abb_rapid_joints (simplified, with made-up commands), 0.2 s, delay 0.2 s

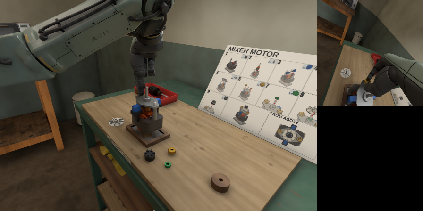R joints -3 28 88 38 -105 -65, 623 157 166, 0 0 -100, 13 99 0, 6, tips 19 39 149, 21 74 150, 9 54 76, -13 52 67. Torso joints 726. Camera 524 -346 350, 27 86 -43, 96 -29 2
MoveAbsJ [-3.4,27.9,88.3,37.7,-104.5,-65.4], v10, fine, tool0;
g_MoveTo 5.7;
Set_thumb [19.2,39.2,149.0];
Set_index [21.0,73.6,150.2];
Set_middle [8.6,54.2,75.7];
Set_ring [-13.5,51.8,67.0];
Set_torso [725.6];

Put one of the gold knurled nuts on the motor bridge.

MoveAbsJ [-3.4,27.6,87.5,37.5,-103.5,-66.2], v20, fine, tool0;
g_MoveTo 0.0;
Set_thumb [20.3,47.4,147.0];
Set_index [22.1,65.1,147.9];
Set_middle [8.6,54.3,75.6];
